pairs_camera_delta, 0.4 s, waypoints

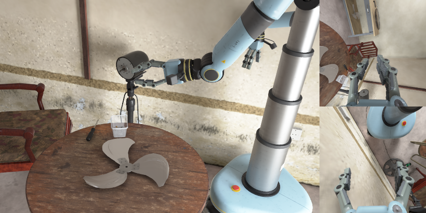R 485 -218 1745, -5 86 51, -65 35 -67, 104. L -69 -94 1012, -95 7 30, -16 -95 -28, 24. Camera 1463, 5 -86 -51

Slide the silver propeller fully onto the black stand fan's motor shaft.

R: position x=-5 y=+87 z=+51 rotation rx=+0.0 ry=+0.0 rz=+0.0 | L: position x=-5 y=+87 z=+52 rotation rx=+0.0 ry=+0.0 rz=+0.0
